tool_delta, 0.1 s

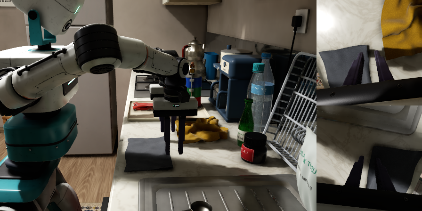R 51 395 827, 0 100 0, -100 0 -9, 28. L 37 396 1016, 1 100 0, 100 -1 9, 28. Base. Camera 446, 0 29 96, 100 0 0

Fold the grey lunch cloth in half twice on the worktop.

R501504483499500493503 L500492483500500493503 B500500500
